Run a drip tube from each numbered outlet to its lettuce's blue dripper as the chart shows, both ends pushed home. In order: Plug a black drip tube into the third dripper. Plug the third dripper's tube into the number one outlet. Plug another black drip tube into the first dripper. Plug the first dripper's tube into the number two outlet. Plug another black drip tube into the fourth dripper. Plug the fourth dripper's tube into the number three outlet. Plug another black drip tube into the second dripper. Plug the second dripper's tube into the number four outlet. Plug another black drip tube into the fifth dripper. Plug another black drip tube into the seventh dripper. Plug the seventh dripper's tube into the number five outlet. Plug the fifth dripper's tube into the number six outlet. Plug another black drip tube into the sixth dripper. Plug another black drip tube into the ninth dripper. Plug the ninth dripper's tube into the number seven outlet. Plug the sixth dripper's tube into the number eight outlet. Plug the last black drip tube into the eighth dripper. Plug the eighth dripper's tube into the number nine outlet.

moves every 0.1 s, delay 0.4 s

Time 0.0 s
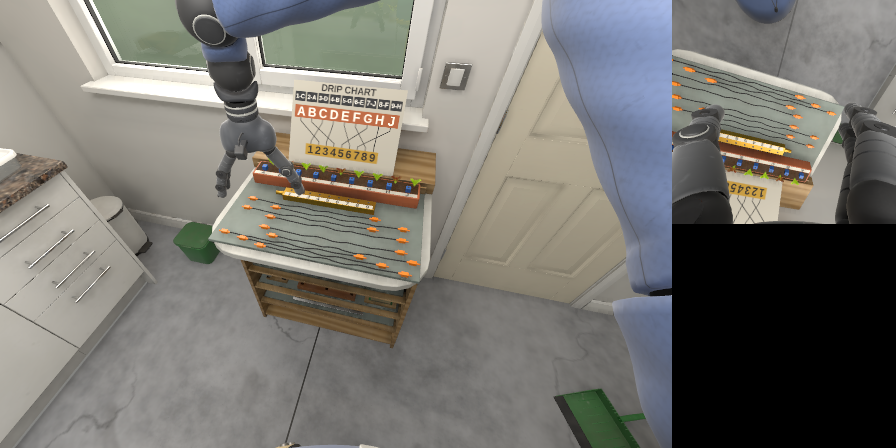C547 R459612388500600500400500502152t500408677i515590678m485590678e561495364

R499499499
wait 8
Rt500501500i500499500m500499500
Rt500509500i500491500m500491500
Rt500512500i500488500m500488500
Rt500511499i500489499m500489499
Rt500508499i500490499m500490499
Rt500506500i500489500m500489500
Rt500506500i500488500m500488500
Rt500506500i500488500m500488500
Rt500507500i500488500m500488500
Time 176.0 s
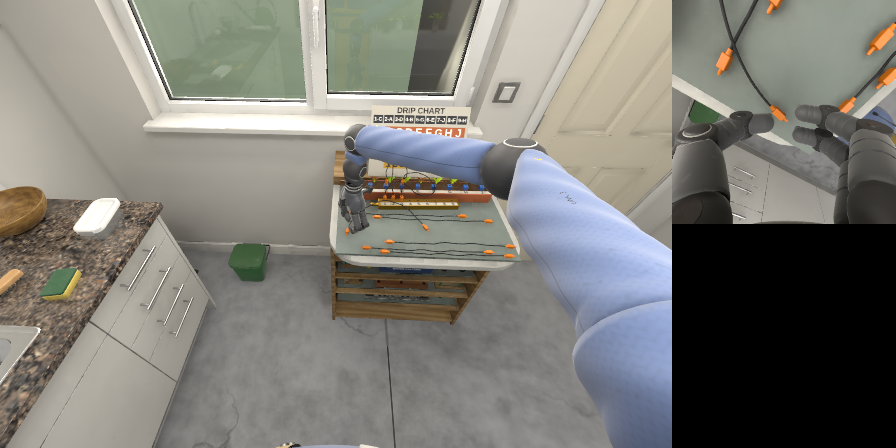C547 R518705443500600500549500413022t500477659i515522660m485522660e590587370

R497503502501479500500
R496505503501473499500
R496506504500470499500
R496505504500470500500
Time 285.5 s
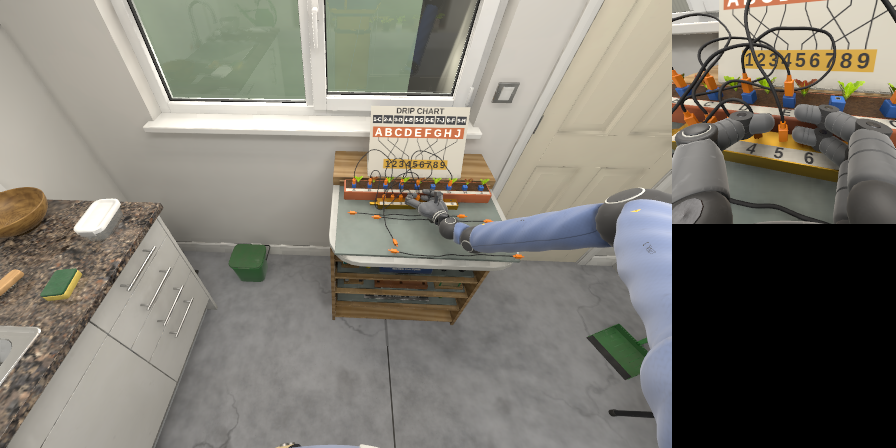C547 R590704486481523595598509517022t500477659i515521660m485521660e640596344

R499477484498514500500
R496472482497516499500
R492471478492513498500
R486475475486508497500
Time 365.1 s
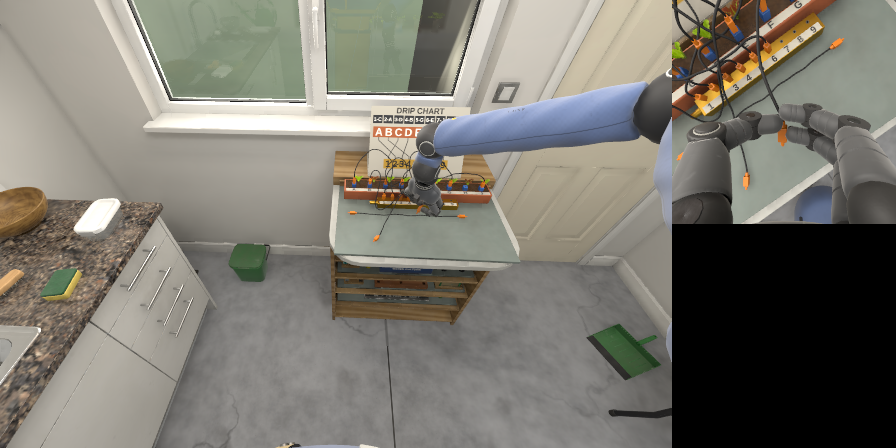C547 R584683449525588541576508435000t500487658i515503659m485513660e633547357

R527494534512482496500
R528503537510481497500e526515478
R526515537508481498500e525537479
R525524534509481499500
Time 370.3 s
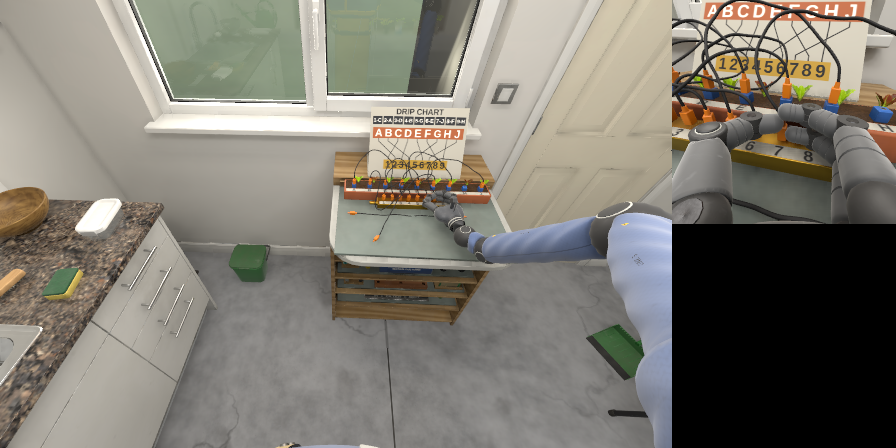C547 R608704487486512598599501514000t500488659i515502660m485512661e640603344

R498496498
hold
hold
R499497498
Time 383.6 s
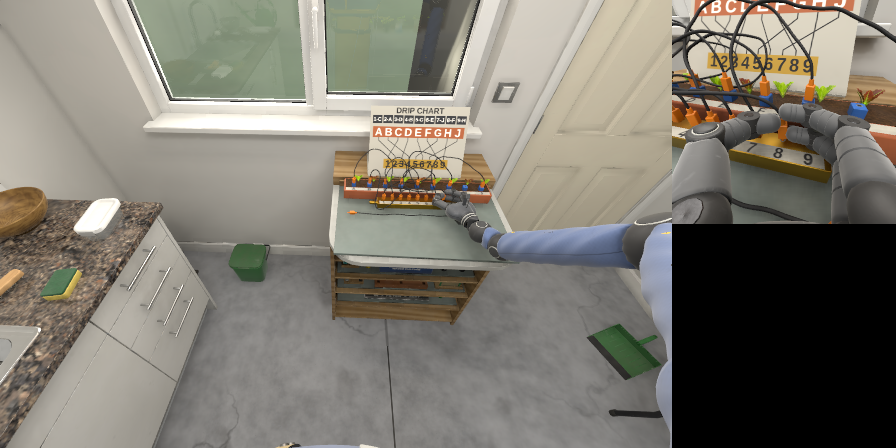C547 R617703485481518597598505518001t500485659i515503659m485513661e650602334

hold
hold
R500504498
hold
R499504498
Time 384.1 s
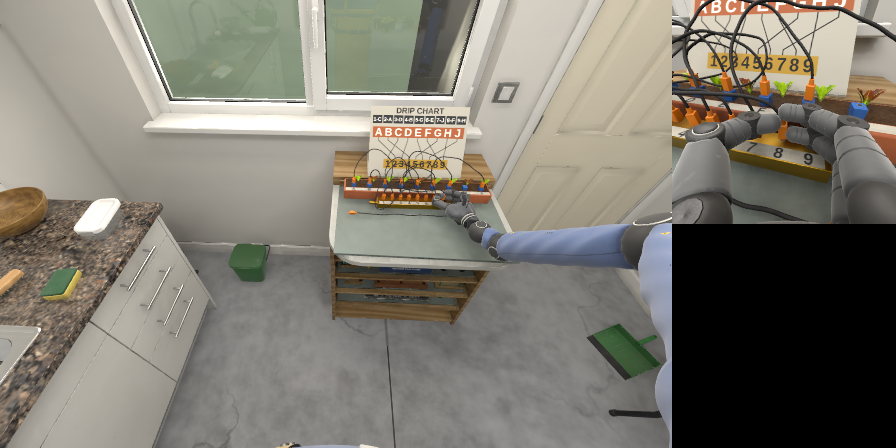C547 R617703485481518597598505518000t500485659i515503659m485513661e650602334

hold
hold
hold
R499502497t500518488
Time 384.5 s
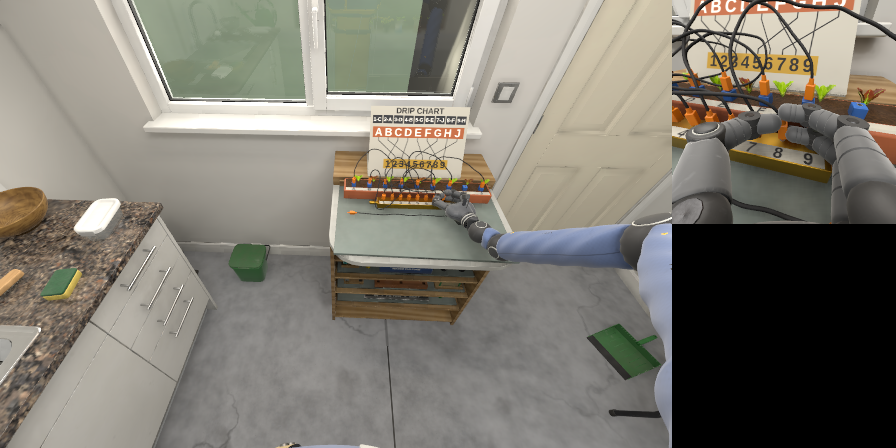C547 R617704485481518597598505518000t500485659i515503659m485513661e649602335

R499500497t500512492i500496496m500490494
R499499498t500501497i500509499m500500497
Rt500494499i500517501m500506499
Rt500492501i500516502m500507500
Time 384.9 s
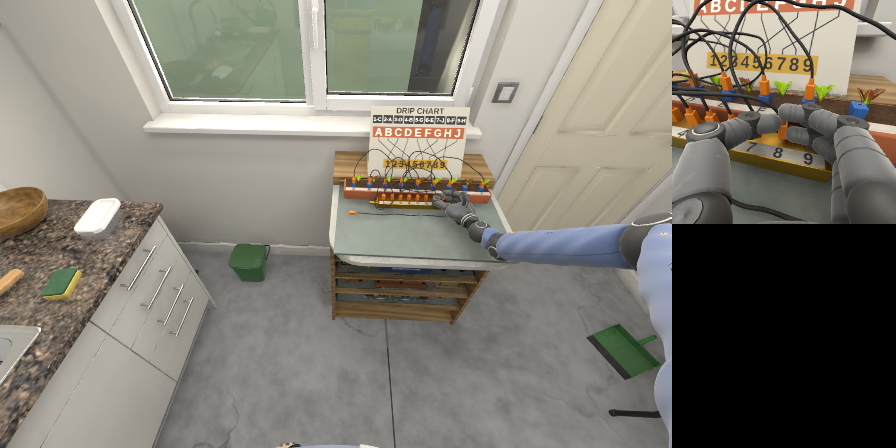C547 R617704486481518597598505518000t500485659i515503659m485513661e649602335

R499498498t500493501i500512502m500506500
Rt500497501i500504501m500503500
hold
Rt500501500i500499500m500499500
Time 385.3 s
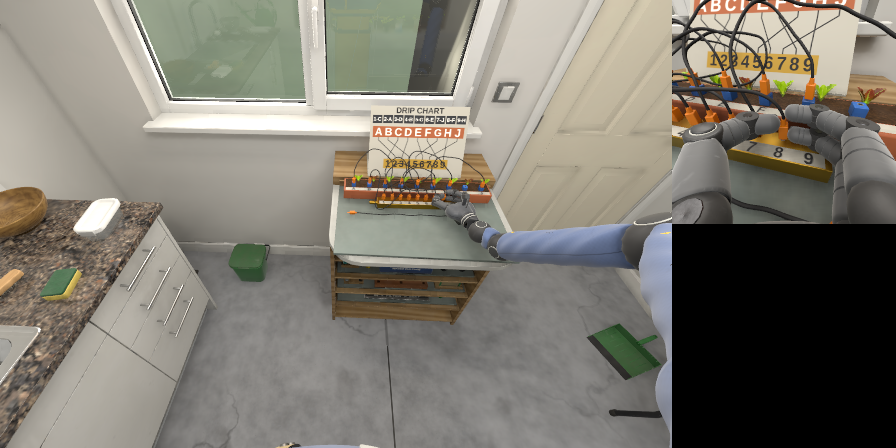C547 R616704485481519596598505518011t500482658i515514659m485517660e650602334

hold
R499497499t500507500i500495500m500495500
R499495499t500505500i500495500m500495500
R499494499t500504500i500495500m500495500
Rt500503500i500495500m500495500
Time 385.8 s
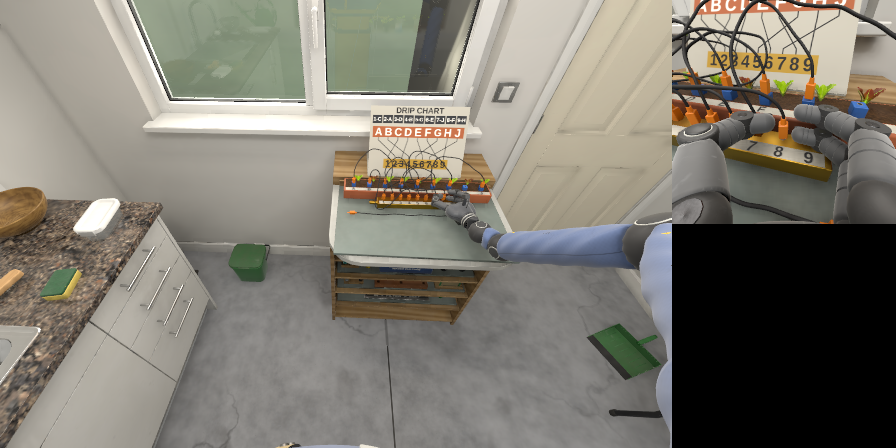C547 R616704485481519597598505518020t500478659i515520660m485520660e650602334

Rt500503500i500495500m500495500
Rt500504500i500495500m500501500
R499498499t500499499i500495499
Rt500501498i500499499m500497498
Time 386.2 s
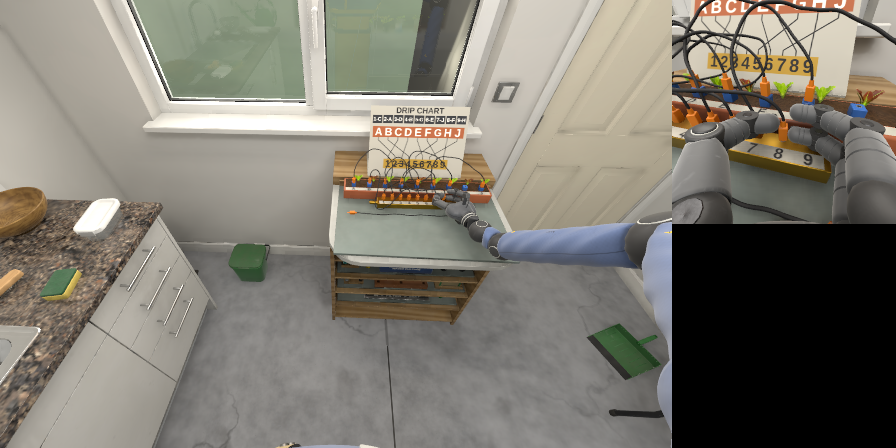C547 R616703485482519596598505518010t500483659i515515660m485515660e650601334

Rt500504497i500498498m500493497
Rt500509495i500495497m500491496
Rt500510495i500494497m500491496
Rm500491496
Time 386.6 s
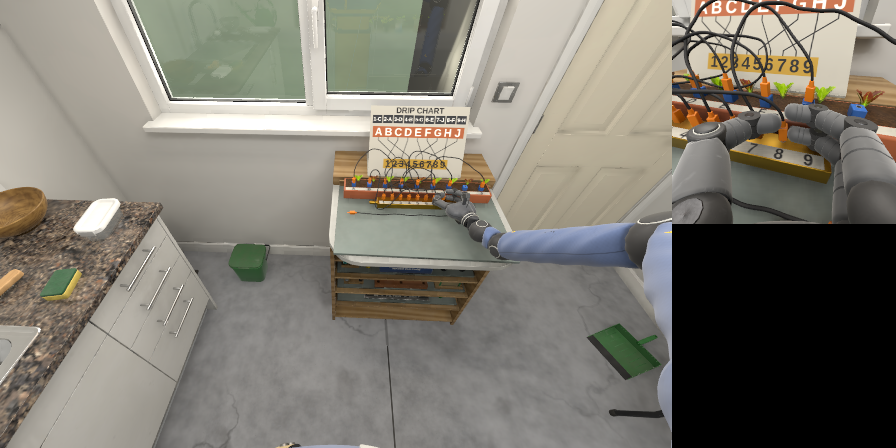C547 R616703485481519596598505518005t500485659i515509660m485516661e650601334

Rm500490496
Rt500509495i500497499
hold
hold
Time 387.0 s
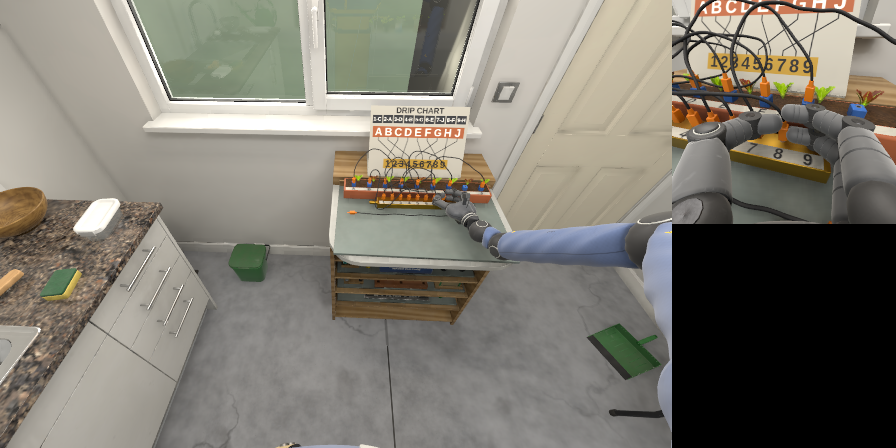C547 R616703485481519596598505518001t500486658i515506658m485514660e650601334

hold
hold
hold
hold
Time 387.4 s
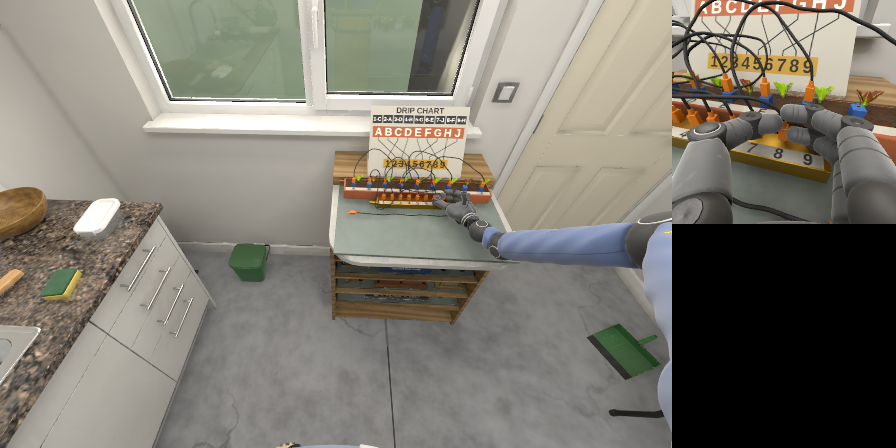C547 R616703485481519596598505518000t500487659i515505658m485514660e650601334

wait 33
Rt500510494i500497498m500489496
hold
hold
Rt500509494
Rt500504496i500502500m500494497
Rt500497499i500510502m500501499
Rt500493500i500513502m500505499
Rt500493500i500511502m500506500
Rt500494500
Rt500498500
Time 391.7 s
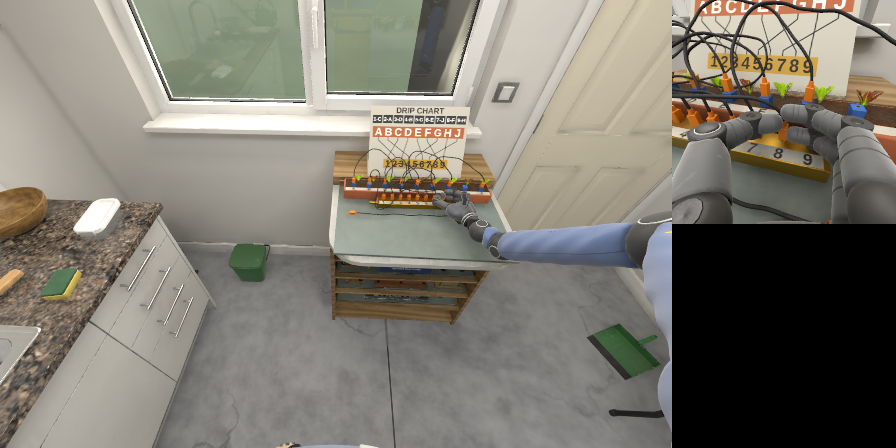C547 R616703485482519596598505518001t500486659i515506658m485514660e650601334

hold
Rt500501500
R499498501
R498498502m500499500
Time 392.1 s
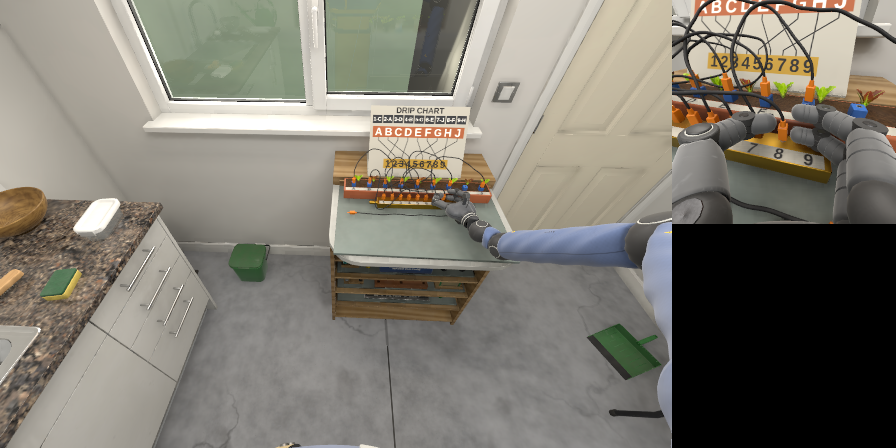C547 R616703485481519596598505518018t500479658i515518660m485519660e650601334

hold
R499498499
hold
hold
hold
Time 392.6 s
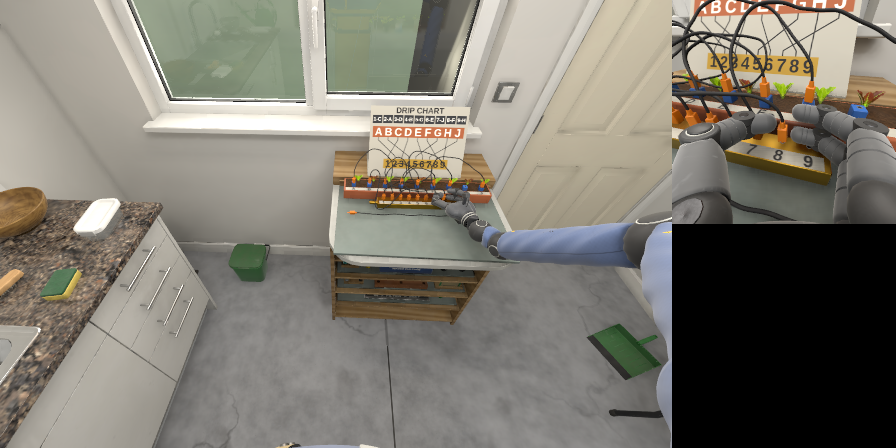C547 R616703485481519596598505518017t500479658i515519660m485519660e650601334

Rt500501500i500498500m500499500
R499499499t500505500i500495500m500495500
Ri500495500
Rt500504500i500495500m500495500
Rt500499500i500495500m500495500
Ri500495500m500501500
R498498499i500495500m500501500
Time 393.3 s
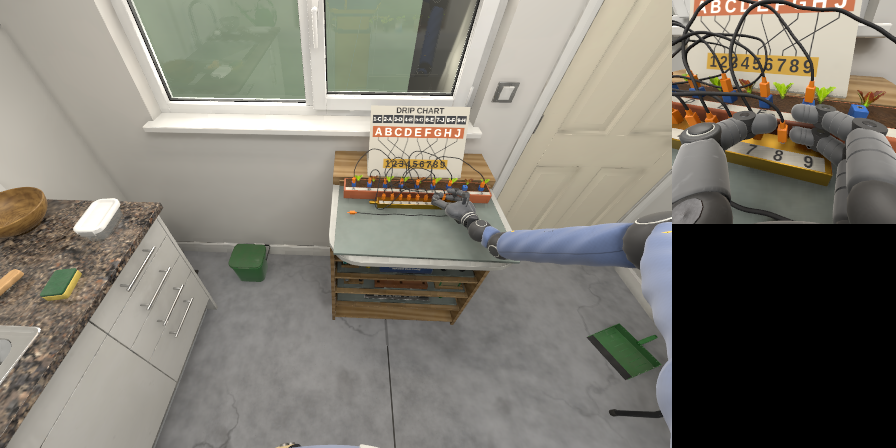C547 R616703485481519596598505518014t500481658i515517660m485517660e650601334

Rt500503499i500499499m500498499
Rt500506497i500498497m500494497
Rt500508495i500496496m500491496
Rt500507496
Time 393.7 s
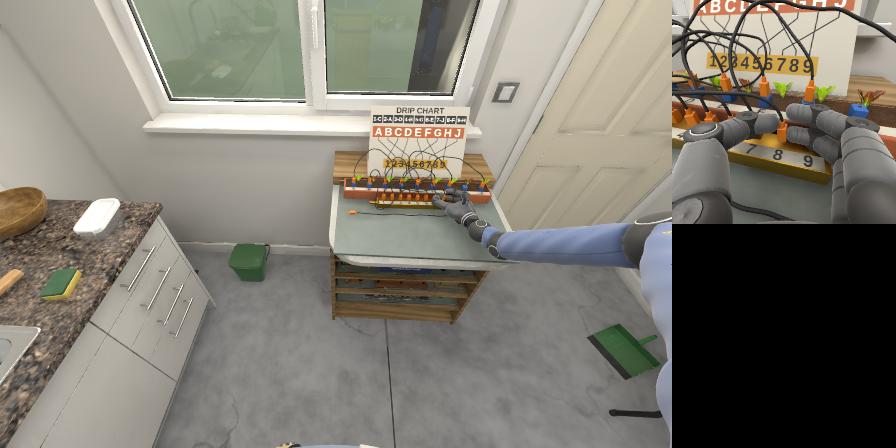C547 R616703485481519597598505518007t500482659i515511660m485514661e650601334

Rt500508496i500496498m500490496
hold
Ri500496499
Rt500509495i500495498m500488494
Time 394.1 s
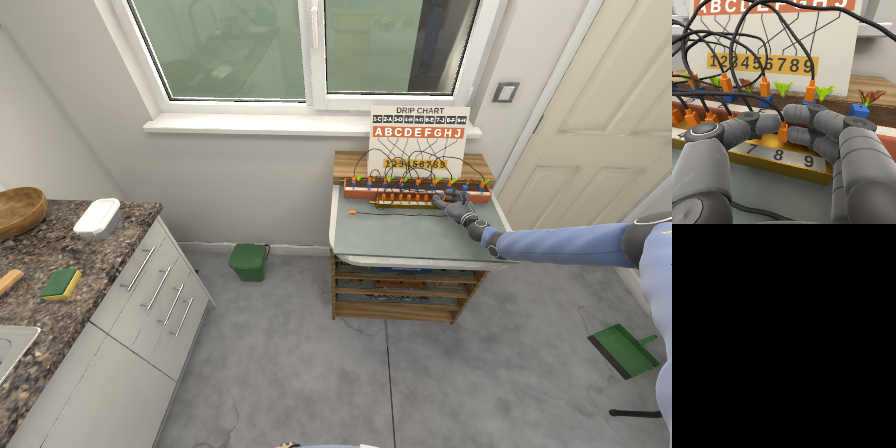C547 R616703485482519597598505518003t500485657i515507658m485514660e650601334

R499500499t500515491i500490495m500483491
R499502499t500516490i500490494m500482490
R499506498i500490494
R499510498
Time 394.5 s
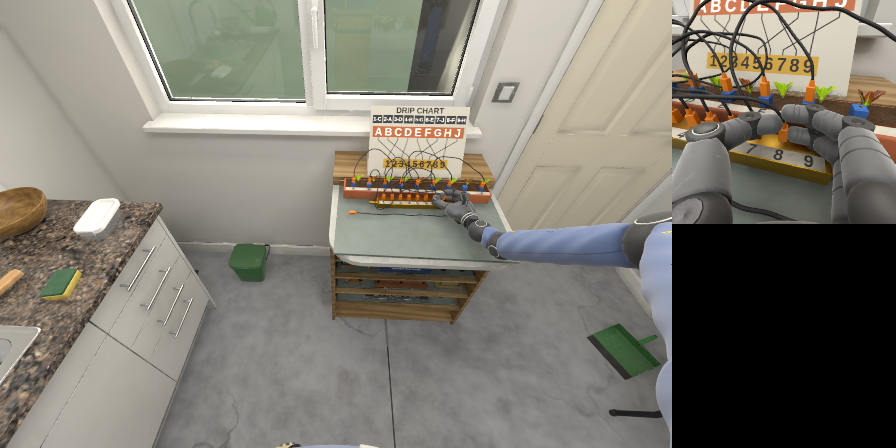C547 R616703485482519596598505518001t500486657i515506657m485514660e650601334

R498513498
R498515498
hold
hold
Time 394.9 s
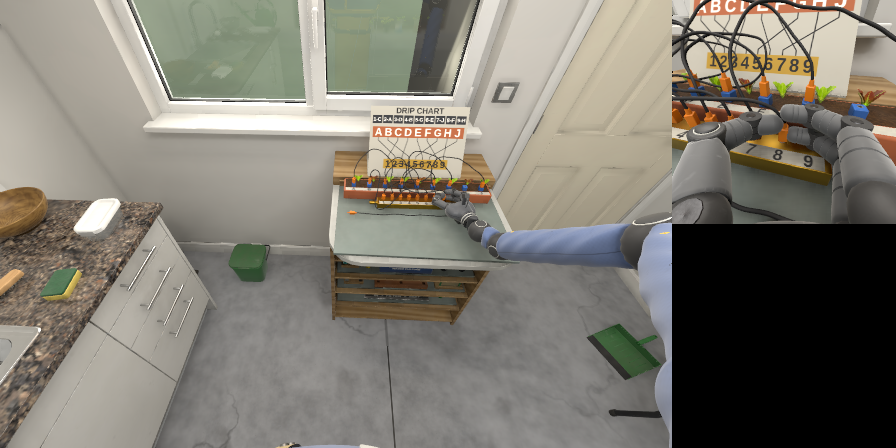C547 R616703486481518597598505518000t500488657i515505657m485514660e649602335

R499505498
R500499497
R500498497
hold
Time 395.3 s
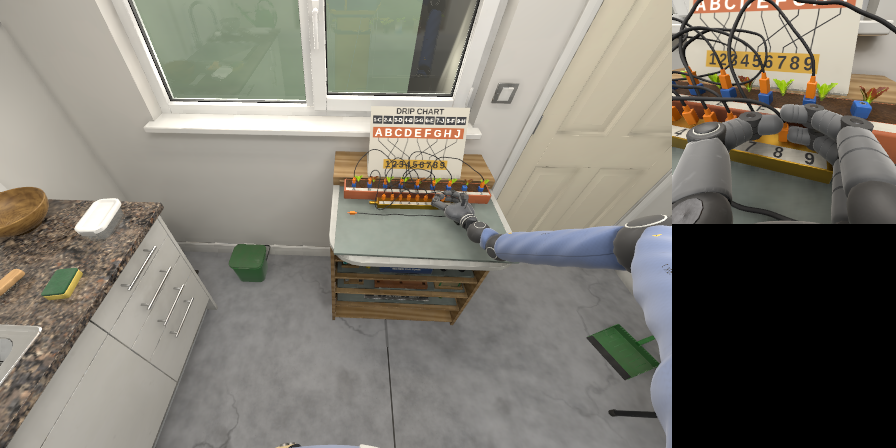C547 R617705487481518597598505518000t500487656i515505657m485514660e648604336

hold
hold
R499497498500500500500
hold
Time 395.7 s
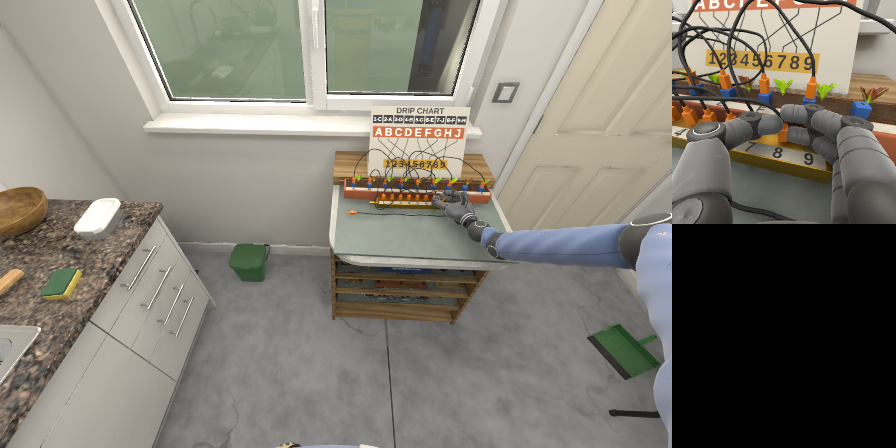C547 R616704486482519596598505518000t500488657i515505657m485513660e649602335

R499497498
hold
Rt500515491i500491495m500483491
Rt500507496i500499499m500491495
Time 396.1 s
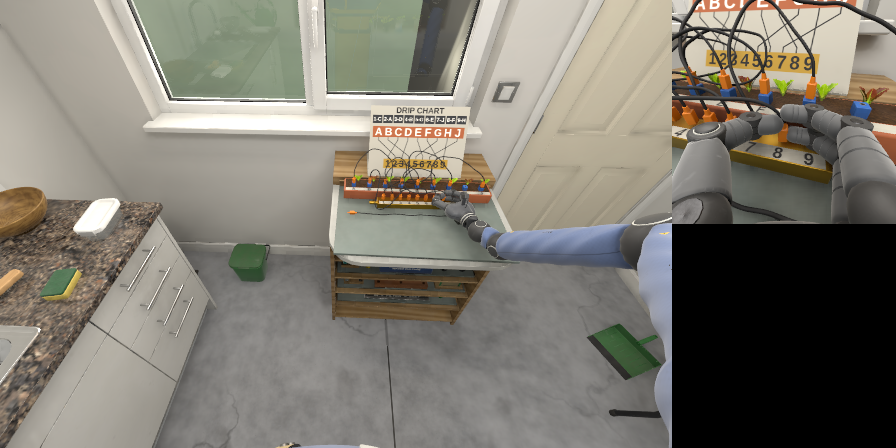C547 R616704486481519596598505518000t500488657i515505657m485513660e649602334

Rt500496500i500510501m500502498
Rt500490502i500516503m500507500
Rt500489502i500515502m500508499
Ri500509502
Rt500498500i500503500m500502500
hold
R499498498
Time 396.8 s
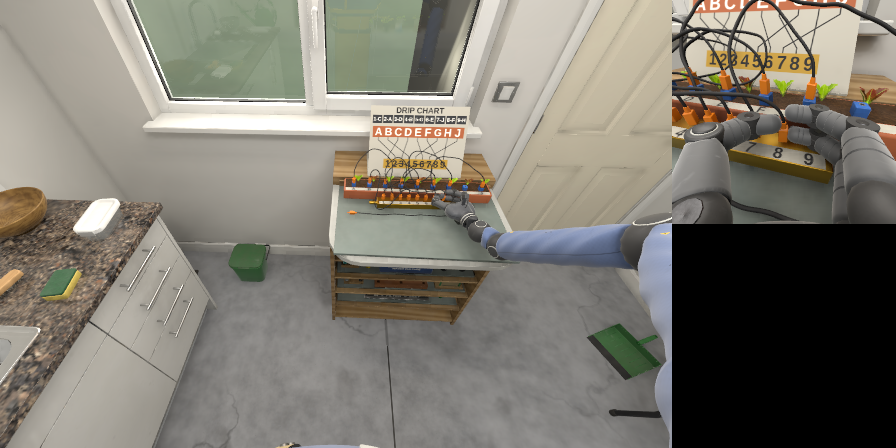C547 R616704485481519596598505518009t500483657i515513659m485516660e649602334

R499498496500502500500
R500495493500504500500
R500489489500508500500
R501482486500511500500
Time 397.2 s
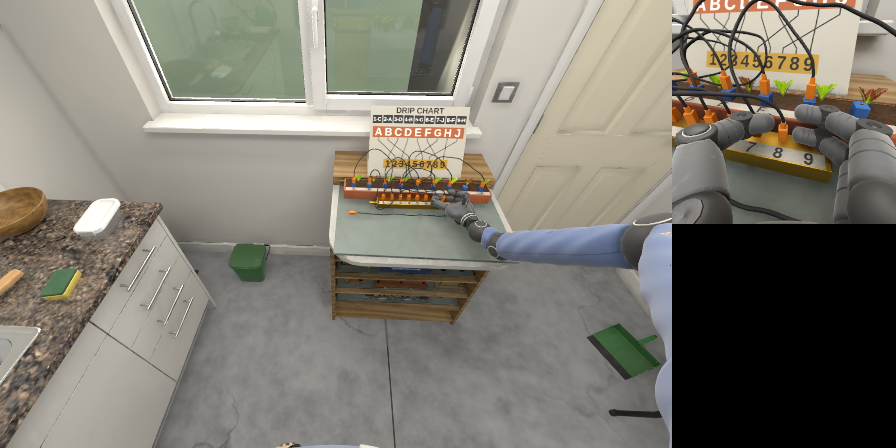C547 R616704485481519596598505518022t500477658i515521660m485521660e649602334

R500475484499514501500
R500472485496515504500
R500473486492511510500
R501477488487505517500
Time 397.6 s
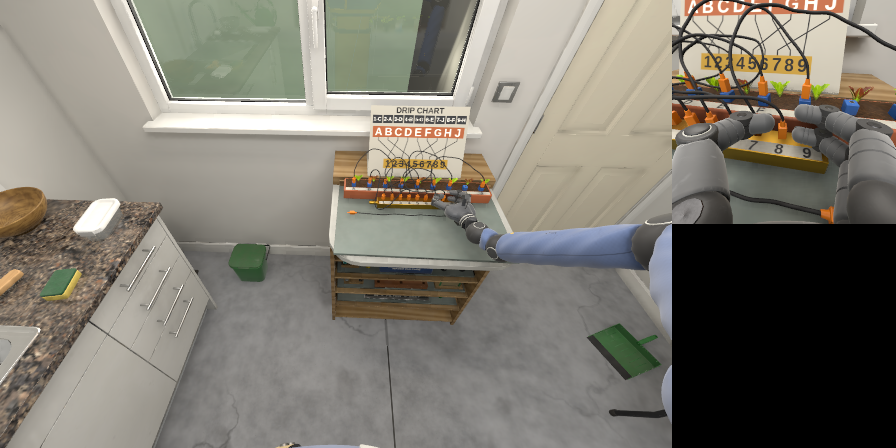C547 R617702482490519598599505509022t500477658i515521660m485521660e652600332

R503484489482498524500
R504489489477495529500
R505493488473495531500
R505493489470498532500e510474494
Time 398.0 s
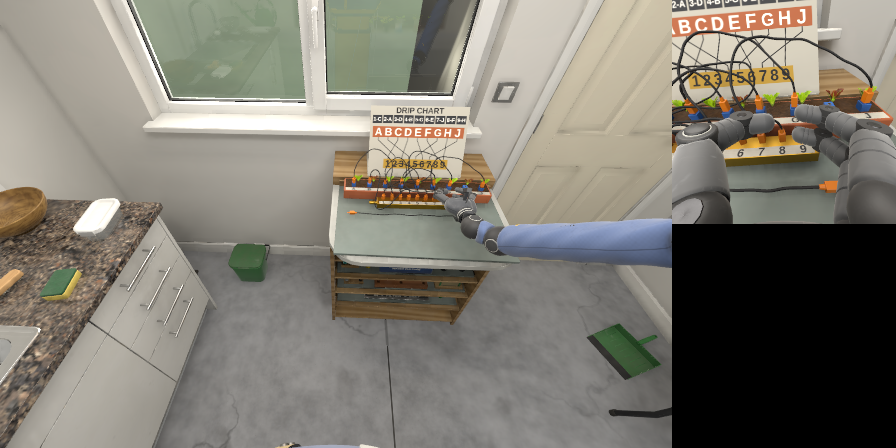C547 R618691476505527596598515490022t500477658i515521660m485521660e661592327

R505495489468503530500e500478507
R503495490466509526500
R502496491465516521500
R502497494464521516500
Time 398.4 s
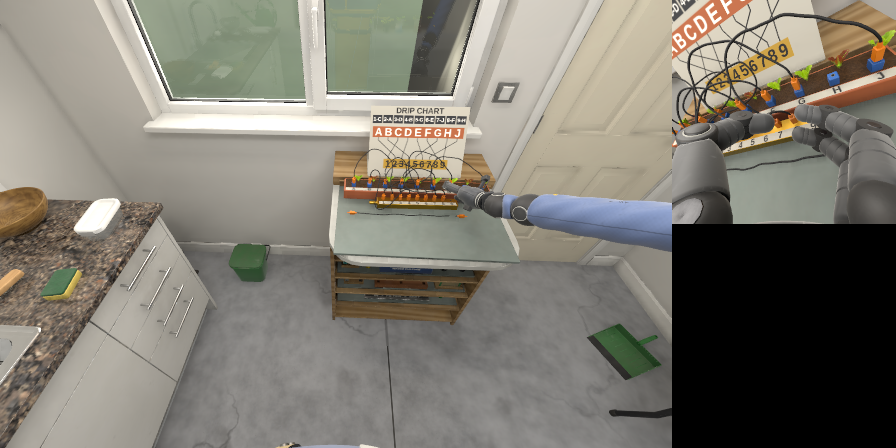C547 R619689471483555582585551483022t500477658i515521660m485521660e671580318

R503501496464525509500
R503502498466526502500
R503502500471525497500
R502502500475524494500
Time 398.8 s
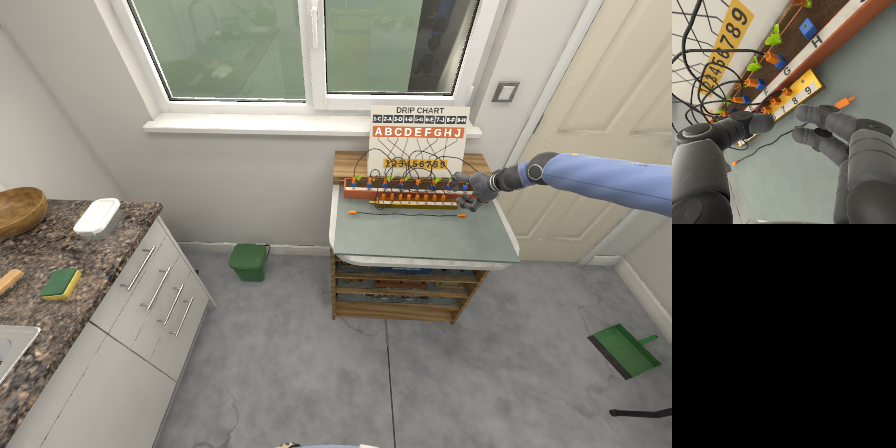C547 R621688467471579554556560443022t500477658i515521660m485521660e670572322

R502503499478524492500
R502502499482527492500
R502503499485531493500
R503504498489536495500
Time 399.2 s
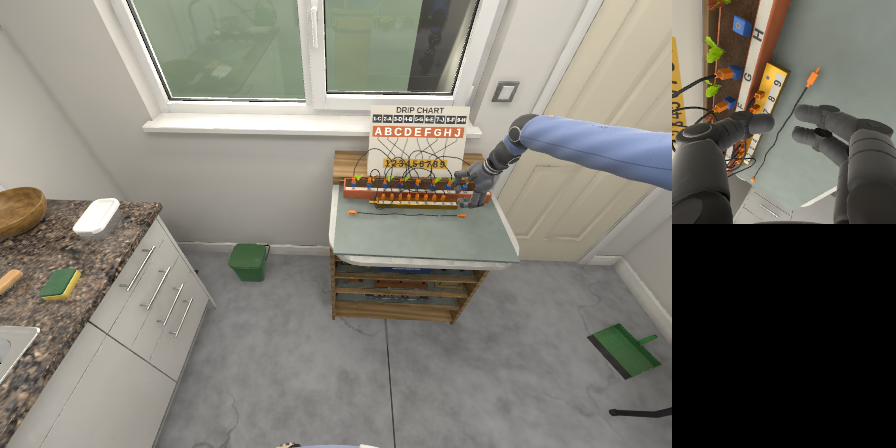C547 R623690466483596524526528407022t500477658i515521660m485521660e654568340

R502504498493541497500
R504504497496543498500
R503504496498543499500
R502502497500539500500
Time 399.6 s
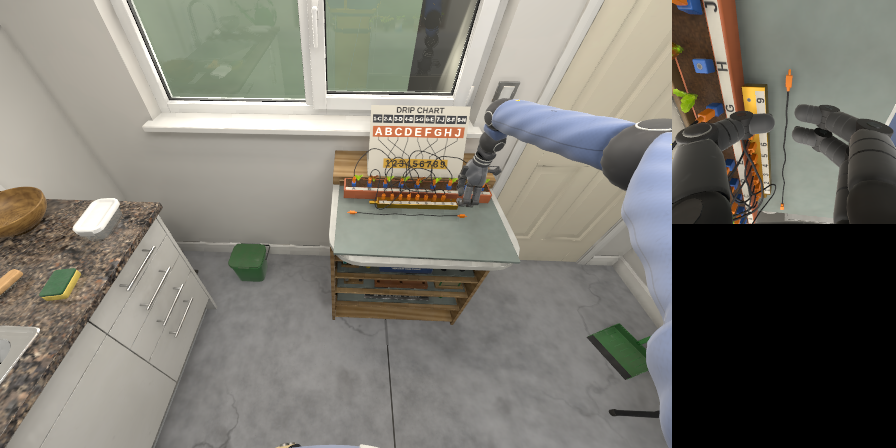C547 R625692465496600504486504401022t500477658i515521660m485521660e633570356

R502502497500533500500
R501501497500524500500
R499500498500515500500
R500499497500507499500
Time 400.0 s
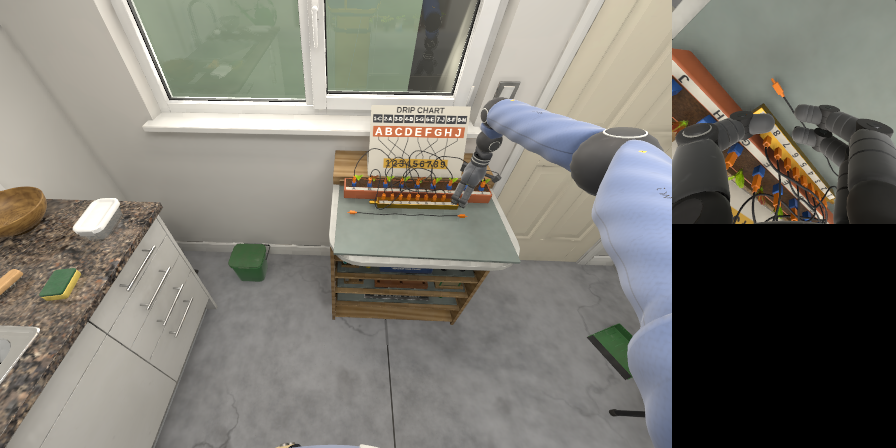C547 R627694465499600500430500428022t500477658i515521660m485521660e624576359

hold
R499498497500500500500
hold
R498499498
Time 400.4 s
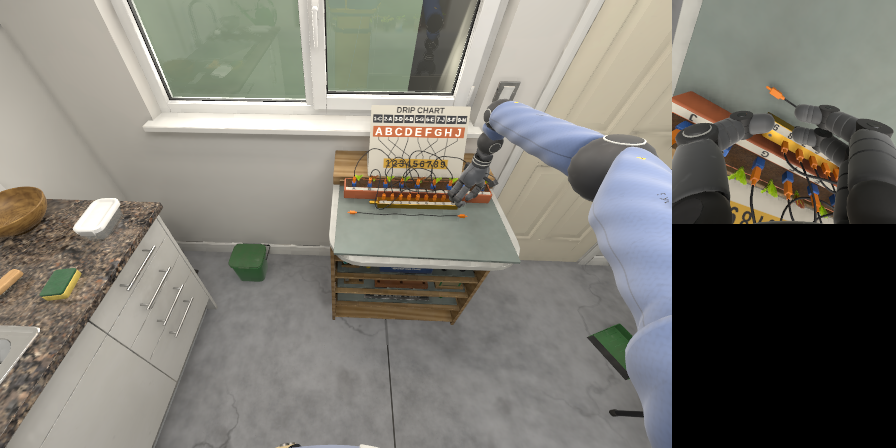C547 R628695465500600501411500454022t500477658i515521660m485521660e624579359

R498507500502500503500
R498518502504500506500
R499529503505500508500
R498534504505500508500
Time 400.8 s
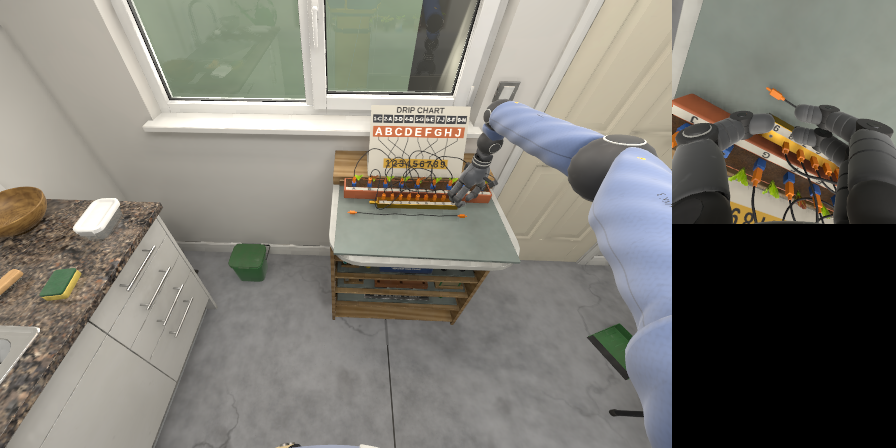C547 R628695465500600501411500454022t500477658i515521660m485521660e624579359

R498531501504500505500
R497523497
R497514491
R498506485
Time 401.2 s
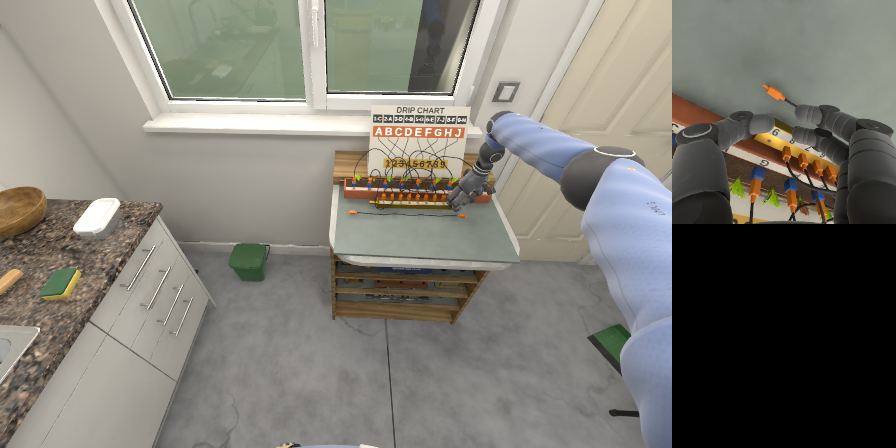C547 R628705467491599505411494454022t500477658i515521660m485521660e623584358

R499500479
R498497476
R497494477
R496491481
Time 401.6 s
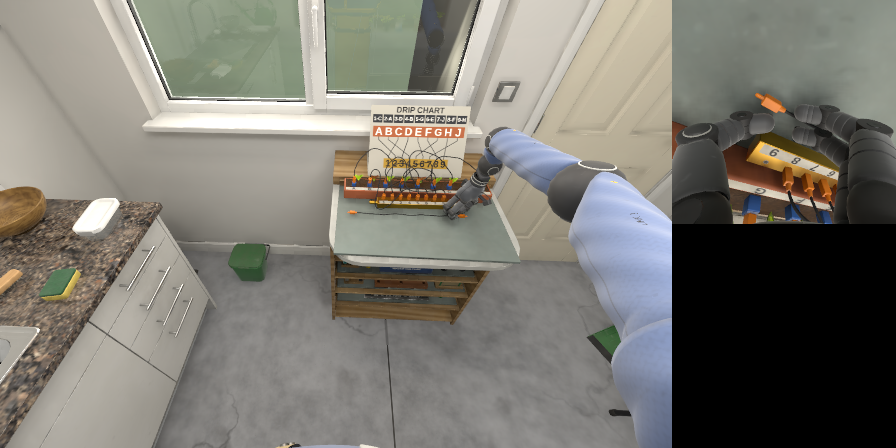C547 R628715466488599508411493454022t500477658i515521660m485521660e621591357

R497484489499504501500
R499478496498510501500
R500478499496522501500
R502483497494534501500
